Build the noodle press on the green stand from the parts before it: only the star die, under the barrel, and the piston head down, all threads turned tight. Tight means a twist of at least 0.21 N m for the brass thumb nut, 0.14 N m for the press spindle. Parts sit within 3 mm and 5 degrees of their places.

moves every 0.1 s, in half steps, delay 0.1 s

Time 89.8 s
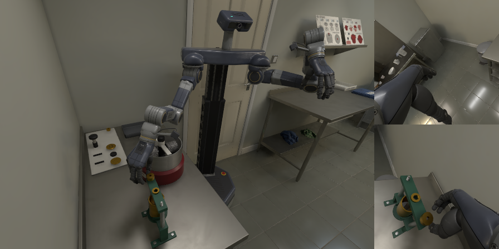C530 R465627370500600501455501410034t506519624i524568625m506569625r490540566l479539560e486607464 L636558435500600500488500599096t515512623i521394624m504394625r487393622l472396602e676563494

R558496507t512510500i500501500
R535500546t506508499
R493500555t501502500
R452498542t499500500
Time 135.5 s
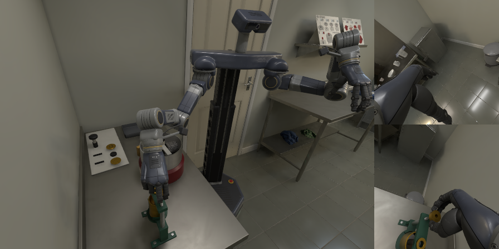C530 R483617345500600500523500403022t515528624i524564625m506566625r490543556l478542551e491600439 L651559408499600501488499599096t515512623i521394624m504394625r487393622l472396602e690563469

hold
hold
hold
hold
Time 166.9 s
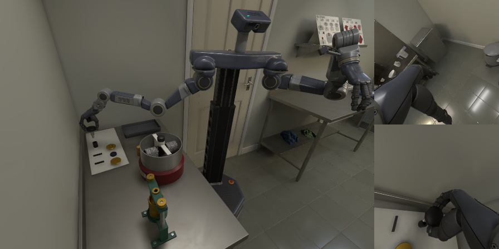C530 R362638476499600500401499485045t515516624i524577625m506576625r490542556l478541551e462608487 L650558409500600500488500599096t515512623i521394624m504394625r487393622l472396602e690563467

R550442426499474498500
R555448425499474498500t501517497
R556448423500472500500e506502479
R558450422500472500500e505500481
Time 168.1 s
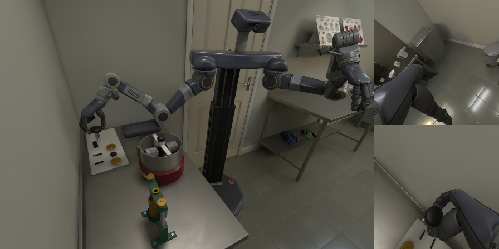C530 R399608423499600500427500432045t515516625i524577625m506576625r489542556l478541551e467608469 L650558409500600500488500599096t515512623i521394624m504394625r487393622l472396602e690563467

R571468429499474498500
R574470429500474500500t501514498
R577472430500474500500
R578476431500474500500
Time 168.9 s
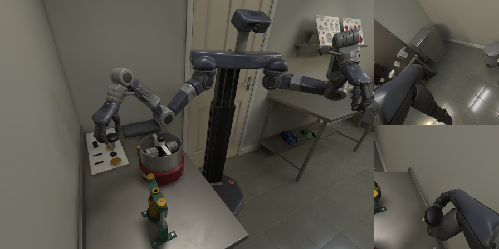C530 R432598391500600500460500408045t515517625i524577625m506576625r489542556l478541551e474603453 L650558409500600500488500599096t515512623i521394624m504394625r487393622l472396602e690563467

R585488436499474498500
R585494439499474498500
R587498439500474500500
R587504442498474501500
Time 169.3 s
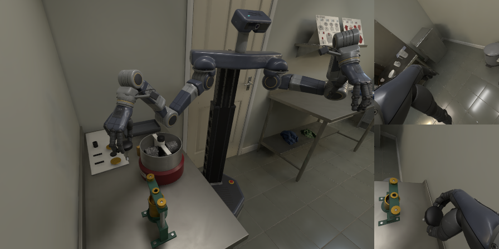C530 R451596376500600500479500402045t515517625i524577625m506576625r489542556l478541551e479601446 L650558409500600500488500599096t515512623i521394624m504394625r487393622l472396602e690563467

R587512445497474500500
R581528450499474498500
R571538458500474500500
R551546471500474500500
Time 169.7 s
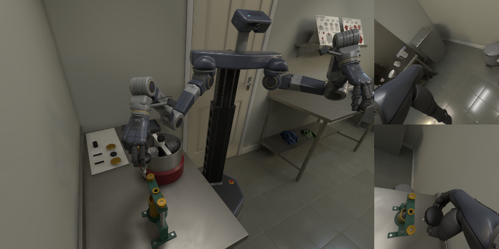C530 R467600364500600500497500400045t515517625i524577625m506576625r489542556l478541551e485601442 L650558409500600500488500599096t515512623i521394624m504394625r487393622l472396602e690563468

R530546483499476498500
R515538493499480498500
R506524501500486500500
R500510503498494501500
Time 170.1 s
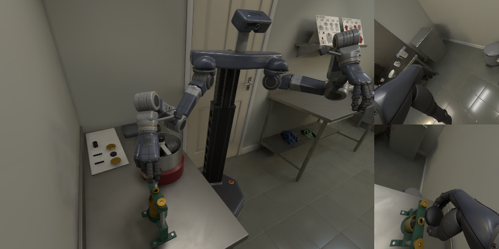C530 R475610359500600500516500401045t515517625i524577625m506576625r489542556l478541551e488605442 L650558409500600500488500599096t515512623i521394624m504394625r487393622l472396602e690563468

R500502503
hold
hold
R501498504
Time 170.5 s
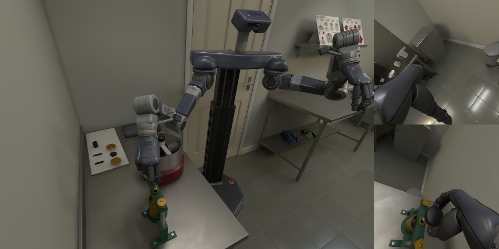C530 R475612359500600500517500402045t515517625i524577625m506576625r489542556l478541551e488606443 L650558409500600500488500599096t515512623i521394624m504394625r487393622l472396602e690563468

R501502504
R501508504
R501510504
R500512503
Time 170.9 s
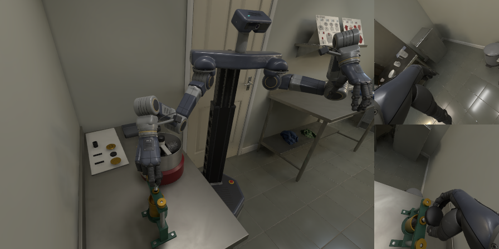C530 R476613359500600500517500402045t515517625i524577625m506576625r489542556l478541551e489607444 L650558409500600500488500599096t515512623i521394624m504394625r487393622l472396602e690563468

R500512503
R500510503
R500506503500504500500
R501504502500522500500
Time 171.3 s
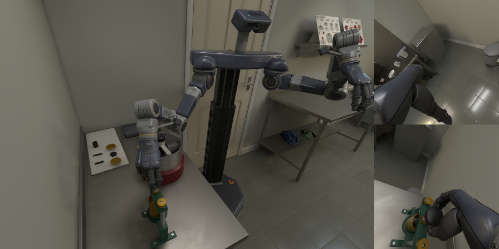C530 R475616359500600500516500401045t515517625i524577625m506576625r489542556l478541551e489608444 L650558409500600500488500599096t515512623i521394624m504394625r487393622l472396602e690563468

R503500503500544500500
R504498505500562500500t502514498i498491499m501493499
R503498503500570500500
R503498503500566500500t503515497m500492498
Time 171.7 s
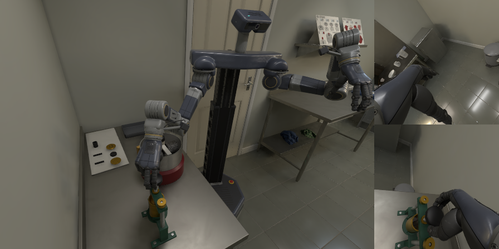C530 R475616359500600500481500402045t514517624i524577626m506577626r489542556l478541551e492611445 L650558409500600500488500599096t515512623i521394624m504394625r487393622l472396602e690563468

R503498503500554500500
R503498503500532500500t503514498
hold
Rt503515497
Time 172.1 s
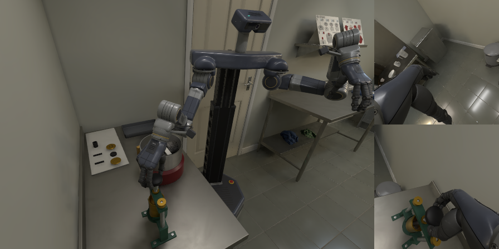C530 R475616359500600500450500413045t515517624i523578626m506577625r489542556l478541551e497613444 L650558409500600500488500599096t515512623i521394624m504394625r487393622l472396602e690563468

hold
Rt502512498i499492499m500494499
R500498500t500504500i500497500m500498500
R497496497t500499500i500501500m500501500
R495496491t500498500i500503500m500502500
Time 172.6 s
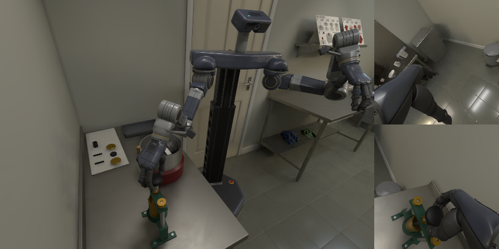C530 R475616359500600500450500413046t515516624i524578626m506577626r489542556l478541551e496612443 L650558409500600500488500599096t515512623i521394624m504394625r487393622l472396602e690563468

R495496484t500498500i500504500m500504500
R505496468t500499500i500505500m500505500
R515498452t501498500i500506500m500506500r500500503l500499502
R501498445t502503500i500504500r500499504l501498505
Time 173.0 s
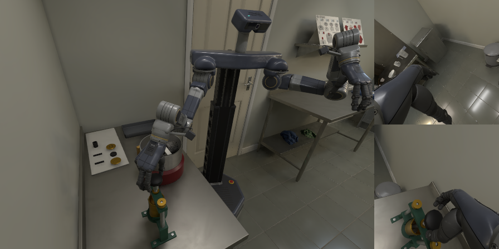C530 R476616354500600500451501413064t514503624i524582626m506582626r489542556l478541551e497608440 L650558409500600500488500599096t515512623i521394624m504394625r487393622l472396602e690563468

R477498449t500507500r500498507l500499504
R452500472t497509500r500500504
R440500499t494509500r500501503l500500502
R441502529t491505500r500500502
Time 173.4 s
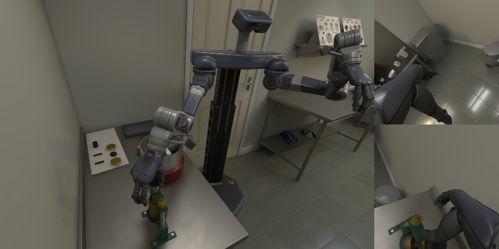C530 R473616345500600500450500413063t522507624i524585626m506585626r490541562l478540556e497602436 L651559408500600500488500599096t515512623i521394624m504394625r487393622l472396602e690563468

R456502551t488498500r500500502e476524527
R488504561t490490501l501500502
R521504558t494485501r500500501
R546504535t499486500r500499501
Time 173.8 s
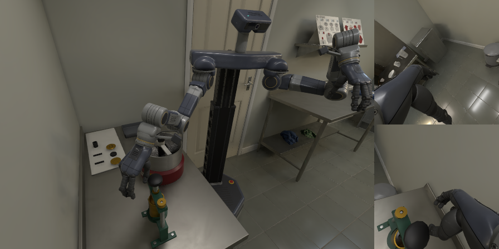C530 R464616352500600500450500413051t511519624i524585626m506585626r490541564l478540558e492606440 L650558409500600500488500599096t515512623i521394624m504394625r487393622l472396602e690563467

R558502507t503489500l500499501
R553502480t506494500r500499501
R537500460t508499501
R507500451t508505501
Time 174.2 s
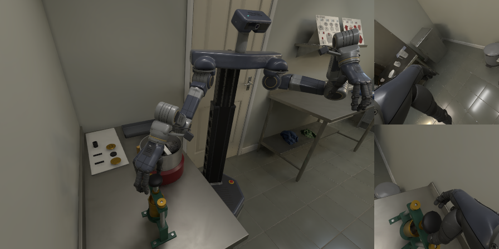C530 R475617355500600500451500413070t508500623i524585626m506585626r490540566l478539559e496610441 L651558409500600500488500599096t515512623i521394624m504394625r487393622l472396602e690563467

R477500452t505508501
R455500473t501511500
R441500497t496512500
R442502527t493508500
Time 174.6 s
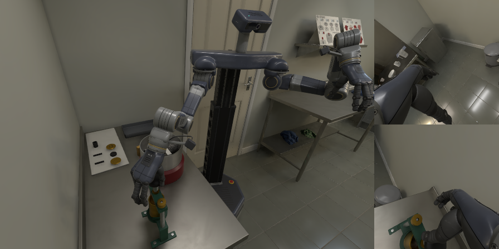C530 R472617344500600500450500413064t525507624i524585626m506585626r490540566l478539559e495601436 L651559409500600500488500599096t515512623i521394624m504394625r487393622l472396602e690563468

R455504552t488502500
R485504564t488492500
R519506562t490484501
R547506536t496482501
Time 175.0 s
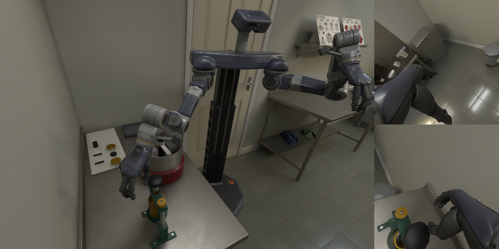C530 R464617352500600500450500414047t514523623i524585626m506585626r490540566l478539559e493606440 L650558409500600500488500599096t515512623i521394624m504394625r487393622l472396602e690563467

R560502508t501486500
R555500479t504492500
R536502458t507498501
R507502451t507503501
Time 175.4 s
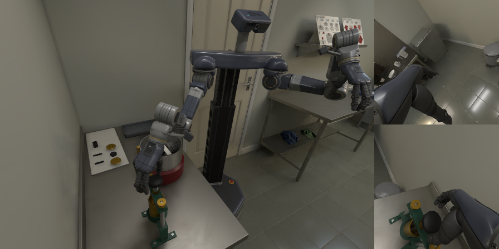C530 R476617354500600500451500413071t509499623i524585626m506585626r490540566l478539559e497609440 L651558409500600500488500599096t515512623i521394624m504394625r487393622l472396602e690563468

R478502454t505507501
R452500472t501510500
R439500498t497511500
R442502527t492509500
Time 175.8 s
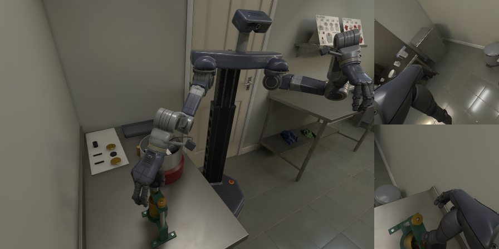C530 R472617344500600500450500413065t526506624i524585626m506585626r490540566l478539559e496602436 L651559409500600500488500599096t515512623i521394624m504394625r487393622l472396602e690563468

R456504551t487502500
R485504564t487492501e487538534
R516506561t489484501
R546506537t495482501
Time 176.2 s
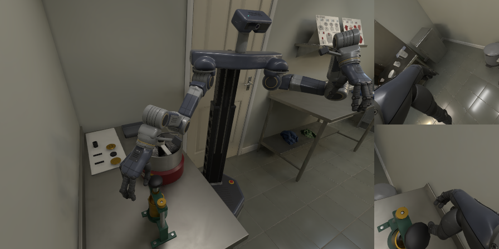C530 R465617354500600499450500414050t512520624i524585626m506585626r490540566l478539559e493609442 L649558409500600500488500599096t515512623i521394624m504394625r487393622l472396602e690563467

R558502512t500486500
R544502500t504491500
Rt506497500
Rt505502500
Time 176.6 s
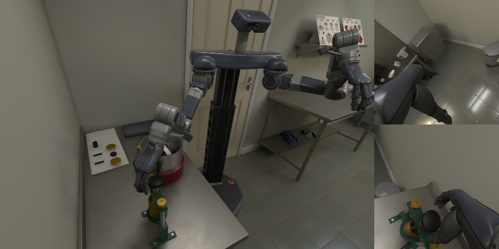C530 R474618356500600500450500413068t510502624i524585626m506585626r490540566l478539559e496611443 L651559409500600500488500599096t515512623i521394624m504394625r487393622l472396602e690563468

Rt504505501
Rt503507501
Rt502507501
R498498501t502507500
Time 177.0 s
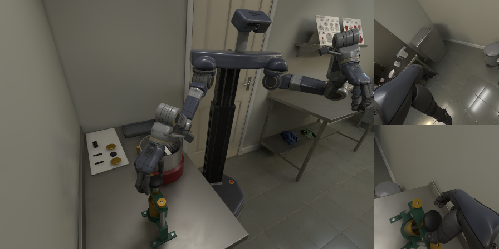C530 R474618357500600500450500413067t514504624i524585626m506585626r490540566l478539559e496611443 L650558409500600500488500599096t515512623i521394624m504394625r487393622l472396602e690563468

Rt501507500
Rt501508500
hold
Rt501509500
Rt501510500
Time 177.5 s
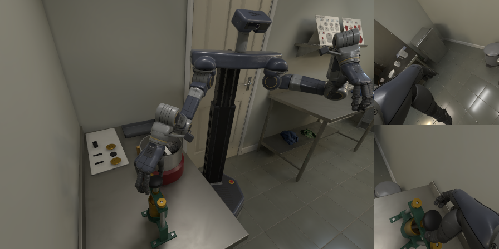C530 R474618357500600500450500413065t515505624i524585626m506585626r490540566l478539559e496611443 L651558409500600500488500599096t515512623i521394624m504394625r487393622l472396602e690563467

R507500489498494501500t501510500
R522500470498480501500t501511500
R523500453500470500500
R507500445500468500500t500514500
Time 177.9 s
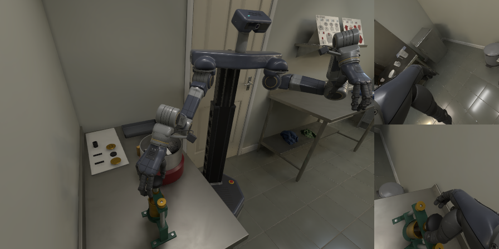C530 R478618351500600500462500407065t519505624i524585626m506585626r490540566l478539559e496608440 L651558409500600500488500599096t515512623i521394624m504394625r487393622l472396602e690563468

R483500454497468500500t497514500
R465500472497468500500t494509499
R457500494500468500500t493503500
R460500517500468500500t493497500
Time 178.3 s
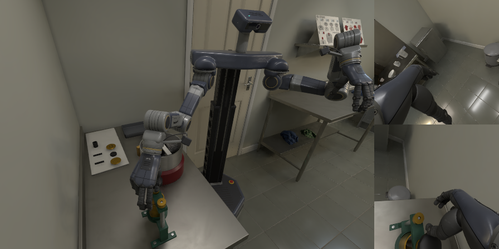C530 R473619344500600501485501401049t518521624i524585626m506585626r490540566l478539559e493601437 L651559409500600500488500599096t515512623i521394624m504394625r487393622l472396602e690563468

R464500535497466500500t494493500
R470502545497466500500t496489500
R499502555500468500500t499488500
R542498564500468500500t502493501 L501500502
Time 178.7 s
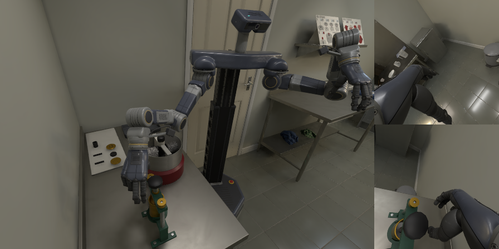C530 R468619353500600500509500400058t512512624i524585626m506585626r490540566l478539559e488604442 L650558409500600500488500599096t515512623i521394624m504394625r487393622l472396602e690563468

R554500554500474500500
R533500528
Rt501500500
hold
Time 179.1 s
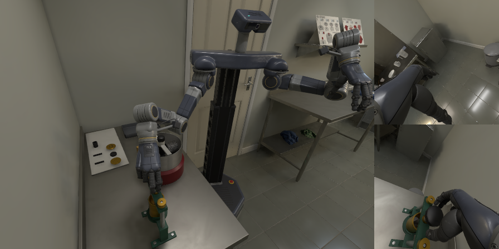C530 R475619360500600499521499402062t514509625i524585626m506585626r490540566l478539559e490610445 L651558409500600500488500599096t515512623i521394624m504394625r487393622l472396602e690563468

R498500501
hold
Rt501507500i500493500m500491500
Rt501511500i500489500m500488500
